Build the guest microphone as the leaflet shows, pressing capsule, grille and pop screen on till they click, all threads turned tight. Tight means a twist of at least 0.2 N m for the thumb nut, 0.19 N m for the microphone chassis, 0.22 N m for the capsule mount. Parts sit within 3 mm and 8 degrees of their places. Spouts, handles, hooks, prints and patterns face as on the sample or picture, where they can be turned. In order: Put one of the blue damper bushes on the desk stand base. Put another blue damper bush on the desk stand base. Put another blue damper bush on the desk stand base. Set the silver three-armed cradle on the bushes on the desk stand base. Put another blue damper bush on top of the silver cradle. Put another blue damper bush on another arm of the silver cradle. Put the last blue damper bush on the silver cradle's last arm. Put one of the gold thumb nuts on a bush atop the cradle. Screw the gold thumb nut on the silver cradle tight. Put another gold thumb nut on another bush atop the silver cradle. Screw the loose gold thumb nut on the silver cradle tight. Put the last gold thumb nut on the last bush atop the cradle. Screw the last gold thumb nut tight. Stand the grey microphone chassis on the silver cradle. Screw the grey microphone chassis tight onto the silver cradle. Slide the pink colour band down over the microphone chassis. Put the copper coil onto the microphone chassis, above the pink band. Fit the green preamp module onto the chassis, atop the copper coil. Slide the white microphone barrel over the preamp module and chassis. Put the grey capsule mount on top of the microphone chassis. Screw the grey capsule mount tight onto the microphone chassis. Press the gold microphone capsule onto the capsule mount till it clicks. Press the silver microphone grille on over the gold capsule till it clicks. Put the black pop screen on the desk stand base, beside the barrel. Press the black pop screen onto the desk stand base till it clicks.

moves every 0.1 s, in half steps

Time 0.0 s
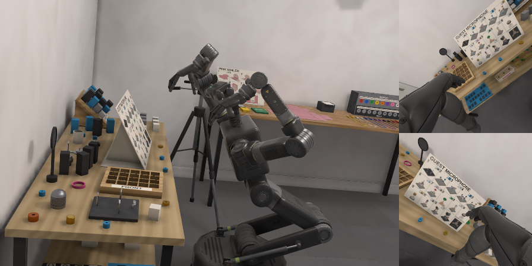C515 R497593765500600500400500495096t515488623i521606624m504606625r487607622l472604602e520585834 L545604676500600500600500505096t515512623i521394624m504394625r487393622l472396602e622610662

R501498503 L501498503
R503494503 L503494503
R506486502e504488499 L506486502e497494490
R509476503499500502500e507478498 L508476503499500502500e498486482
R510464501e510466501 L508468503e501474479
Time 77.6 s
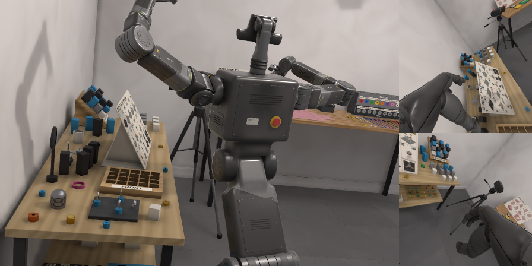C515 R601593796500600500432500574045t515517624i524577625m506577626r490541566l479539560e680566736 L450533685500600500538500407096t515512623i523394624m506394625r490460569l478461564e454530599

L498500502t500498501i500505501m500502500r501500497l501500496
L488510502500502500500t500493501i500508501m500508500
L473524503500504500500t500489501i500507501m500511500r500500499
L453544504500506500500t500493501i501505500m500505500
L435560504500508500500i501501500
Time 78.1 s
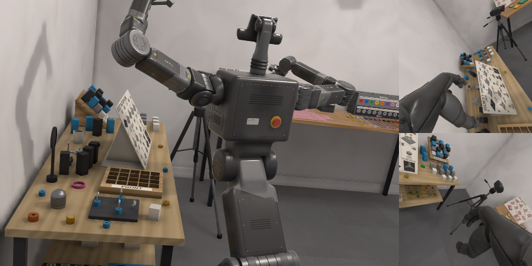C515 R601593796500600500432500574045t515517624i524577625m506577626r490541566l479539560e680566736 L446538685500600501536501407084t515502624i523403626m506403625r490460566l479461560e451536599

L421572504498510500500t500492501i500504500m500504500r500500499l500499499
L416576508498510500500t500499500i500501500m500502500r500499500e457592521
L418578512500510502500t500494500i500504500m500504500l500500499e474572513
L421580516500510502500t500503499i500499500m500501500r500500501l500501500e492542497
L425578521500510502500i500499500
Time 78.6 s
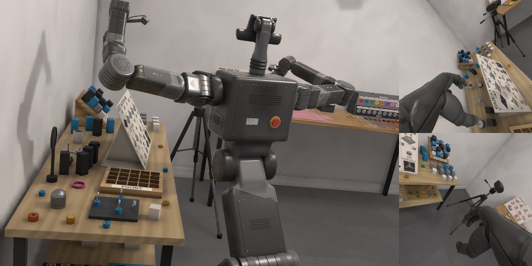C515 R600593796500600500432500574045t515517624i524577625m506577626r490541566l479539560e680566736 L425558687500600500527500404075t515497625i524407626m506406625r490459566l479461559e442555603

L428580525500510500500m500499500
L429582533500510500500t500501500
L430582542500510502500l500499500
L435580550500510502500
L441580555500510502500
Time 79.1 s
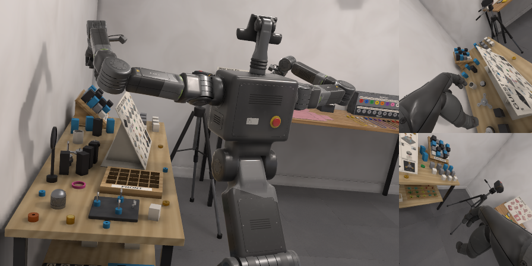C515 R600593796500600500432500574045t515517624i524577625m506577626r490541566l479539560e680566736 L407579696500600500518500402080t515501624i524406626m506406625r490460566l478461559e439560607

L448582558500508500500
L452582558500508502500l501500500
L459588553500510502500
L464594546500510502500
L471598537500510500500
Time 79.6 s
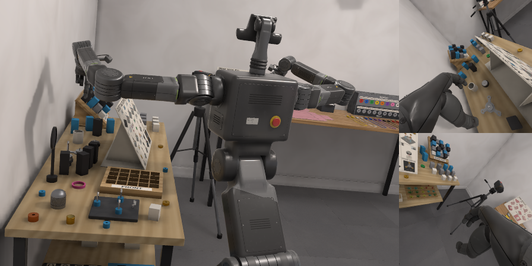C515 R600593796500600500432500574045t515517624i524577625m506577626r490541566l479539560e680566736 L395600709500600500510500400080t515501624i524406626m506406625r490460566l479461559e433571622

L478604529500510500500
L485606520502508502500
L490610513502508502500
L497612506500510500500
L500608502500510500500
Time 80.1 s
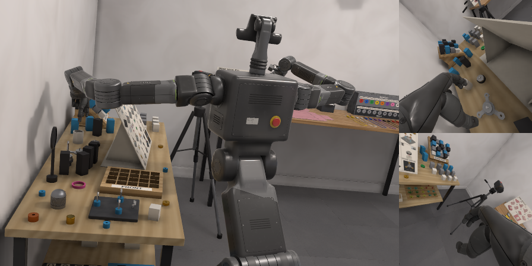C515 R600593796500600500432500574045t515517624i524577625m506577626r490541566l479539560e680566736 L390631715500600500500500400080t515501624i524406626m506406625r490460566l479461559e433580629

L500610500500510502500
L500604500500510502500
L502590500500508500500
L502568500500506500500
L502542500
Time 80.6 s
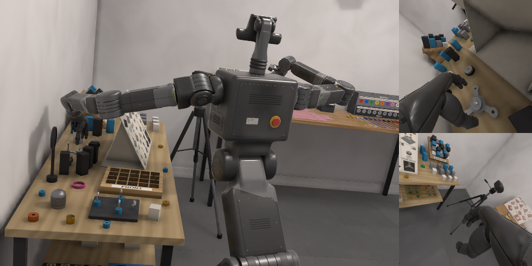C515 R600593796500600500432500574045t515517624i524577625m506577626r490541566l479539560e680566736 L390656715500600500492500400080t515501624i524406626m506406625r490460566l479461559e434591634

L502526500
hold
L502502500
hold
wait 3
L500496500
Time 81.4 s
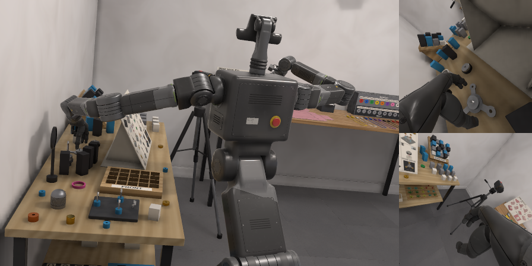C515 R600593796500600500432500574045t515517624i524577625m506577626r490541566l479539560e680566736 L391659715500600500492500400080t515501624i524406626m506406625r490460566l479461559e435593635

L500494500
hold
L502496500
hold
hold
L502510498t500495500i500504500m500505500
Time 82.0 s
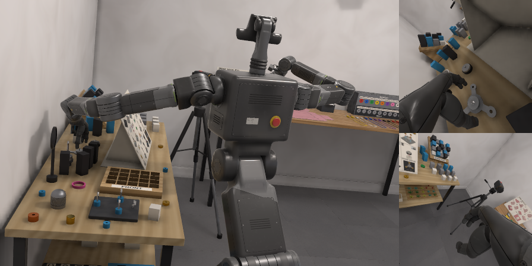C515 R600593796500600500432500574045t515517624i524577625m506577626r490541566l479539560e680566736 L391659715500600500492500400080t515501624i524406626m506406625r490460566l479461559e435593635

L502522498t500489500i500510500m500511500
L502530500t500488500i500511500m500512500e501508510
L500528500t500489500i500511500m500512500
L500520500t500490500i500511500m500512500
L502512500t500490500i500512500m500512500
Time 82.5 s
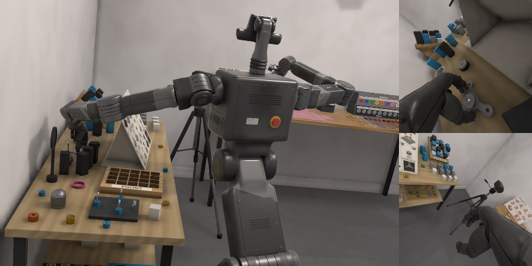C515 R600594796500600500432500574045t515517624i524577625m506577626r490541566l479539560e680566736 L391665715500600499492499400048t515485625i524421626m506423625r490460566l479461559e435595637

L502506500t500491500i500512500m500512500
Lt500490500i500506500m500505500
Lt500499500i500503500
Lt500497499i500502499m500502499r500500499
Lt500493498i499504499m500506498r500500497l500500498
Lt501489497i499505498m500507497
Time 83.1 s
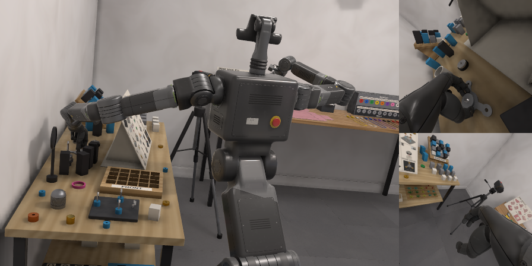C515 R600593796500600500432500574045t515517624i524577625m506577626r490541566l479539560e680566736 L391666715500600500492500400031t515478625i524432625m506431625r490460566l479461559e435595637

Lm500506498r500500497l501500497
Lt501487498i499506499m500508498r500500497
Lr500500497l501499498
Lr500500497l500500498
Lr500500497l500500498
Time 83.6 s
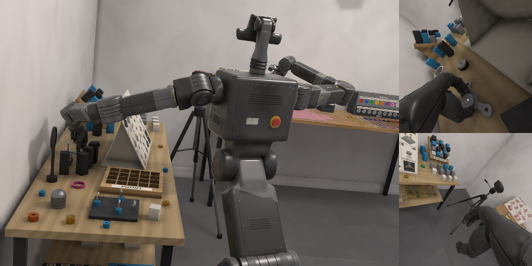C515 R600593796500600500432500574045t515517624i524577625m506577626r490541566l479539560e680566736 L391666715500600500492500400029t516477624i523433625m506433625r490460561l479460555e435595637

hold
Lt500487497r500499497l500499498
hold
hold
L502478500i500506499r500499499l500499499
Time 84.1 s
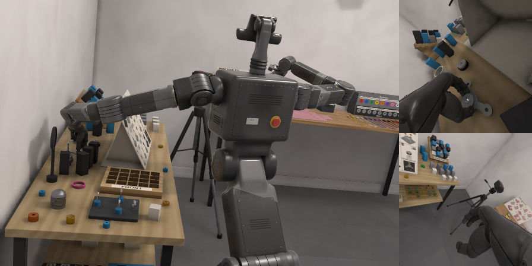C515 R600593796500600500432500574045t515517624i524577625m506577626r490541566l479539560e680566736 L391666715500600499492499400029t516477624i523433625m506433625r490459557l479459552e435595637

L506454501500502500500
L514424502502504500500
L522404503r499499499
L526392503500504500500
L530390504500506500500
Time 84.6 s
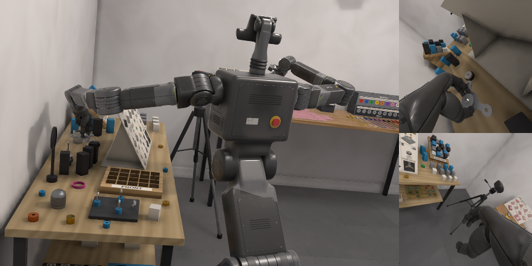C515 R600593796500600500432500574045t515517624i524577625m506577626r490541566l479539560e680566736 L395645716499600500489500401029t515477624i524434626m506433626r490458556l478458551e433586630

L531390506
L532392504500504498500
L534392504500504498500
L533390506500506500500
L533392506
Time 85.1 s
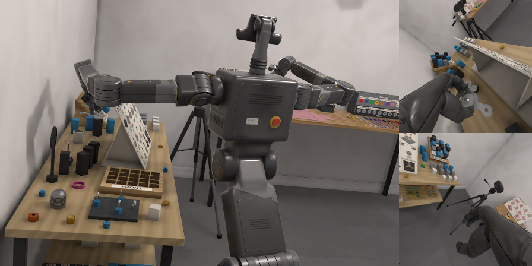C515 R600593796500600500432500574045t515517624i524577625m506577626r490541566l479539560e680566736 L403620717499600500485500401029t515477624i524434626m506433626r490458556l478458551e433577626

L533392506500504500500
L534392504500506498500
L533392506
L531392506498504500500e494492533
L531398506498504500500
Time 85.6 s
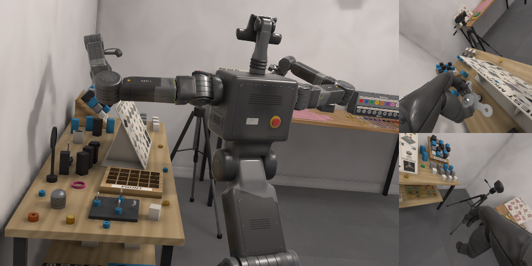C515 R600593796500600500432500574045t515517624i524577625m506577626r490541566l479539560e680566736 L411592718500600500481500402029t515477624i524434626m506433626r490458556l478458551e432574630

L528410505500504500500
L524430503
L514460502500502500500
hold
hold
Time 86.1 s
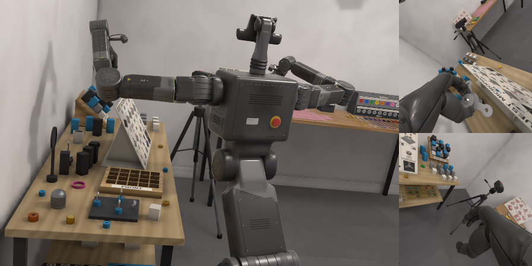C515 R600593796500600500432500574045t515517624i524577625m506577626r490541566l479539560e680566736 L415578719500600500479500402029t515477624i524434626m506433626r490458556l478458551e431573637

hold
hold
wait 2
L500500498
hold
hold
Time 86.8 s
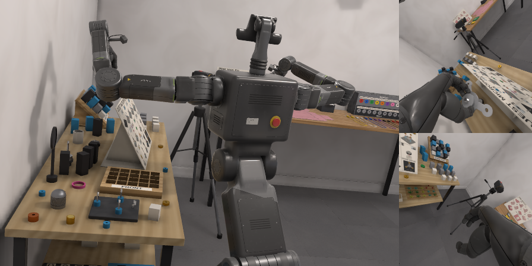C515 R600593796500600500432500574045t515517624i524577625m506577626r490541566l479539560e680566736 L415578719500600500479500402029t515477624i524434626m506433626r490458556l478458551e431573637

L502498500
B500500501
B497502509
B491504524
B484507541
B478509555
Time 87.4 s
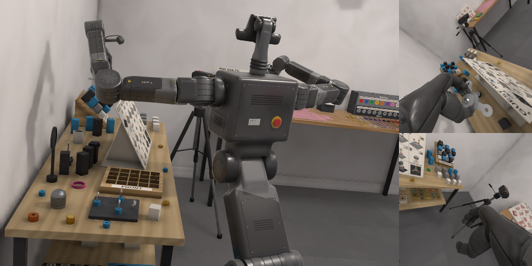C515 R589594795500600499427500568045t515517624i524577625m506577626r490541566l479539560e675566740 L411578702500600499487499401029t515477624i524434626m506433626r490458556l478458551e432573625

B474511564
B473511568
B473511570
B475510564
B478509555
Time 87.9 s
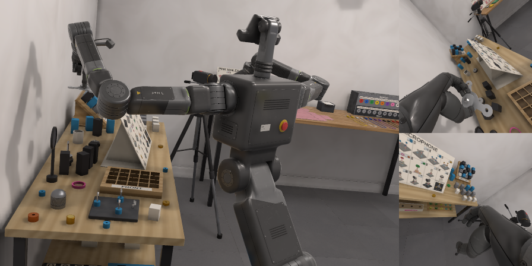C515 R557593780500600500412500548045t515517624i524577625m506577626r490541566l479539560e653566749 L406578648500600500512500401029t515477624i524434626m506433626r490458556l478458551e446573579

B483507543
B490504527
B496502513
B497504512
B493508525
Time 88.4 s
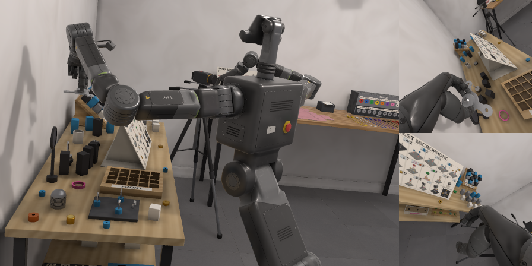C515 R547594775500600500409500541045t515517624i524577625m506577626r490541566l479539560e644566751 L408578630500600500520500402029t515477624i524434626m506433626r490458556l478458551e454573562

B488513544
Lt502487497r500499499l500500499 B484517558
B480521567
B479522571
B480521569
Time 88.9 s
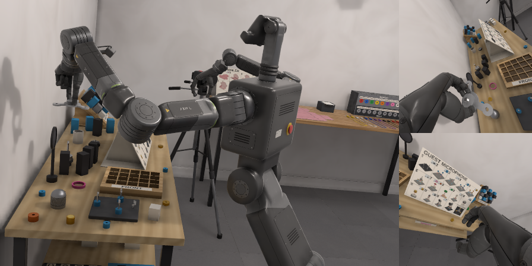C515 R520593755500600500402500522045t515517624i524577625m506577626r490541566l479539560e619566752 L412578585500600500539500408029t516477624i524434626m506433626r490457555l478458551e472573528

B482518563
B485515552
B489511539
Lt500487497 B494506522
hold
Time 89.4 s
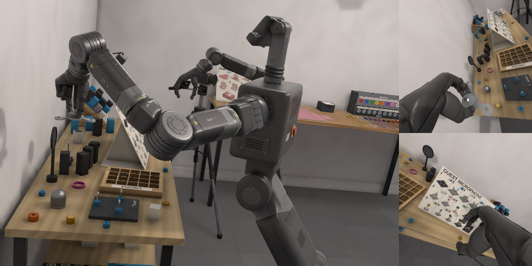C515 R501593734500600500400500505045t515517624i524577625m506577626r490541566l479539560e599566749 L424578549499600500554501416029t516477624i524434626m506433625r490457555l478458550e492573503

hold
hold
hold
hold
hold
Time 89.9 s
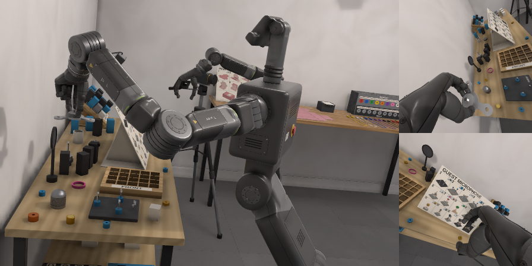C515 R501594736500600500400500505045t515517624i524577625m506577626r490541566l479539560e599566749 L423578551500600500554500416029t516477624i524434626m506433626r490457555l478458550e492573503

hold
hold
hold
R511498514500504500500 L506508508500504500500t499488497
R524498527500510500500 L511522514500510500500
R540498548500516500500 L520544525500518500500
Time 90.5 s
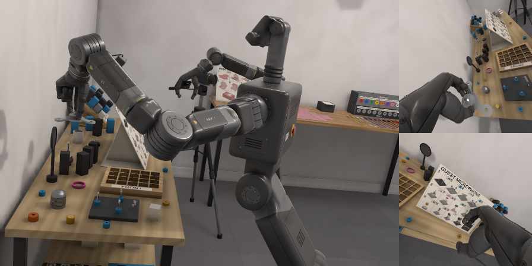C515 R503593738500600500400500508045t515517624i524577625m506577626r490541566l479539560e601566749 L424581552500600500551500414029t515477624i524434626m506433625r490457555l478458550e493573502

R551498562500520500500 L528560536500522500500
R558498571500522500500 L535574544500524500500
R557498570500520500500 L537580547500524500500
R547498560500518500500 L537586550502524499500
R533498542500512500500 L537588550502522499500
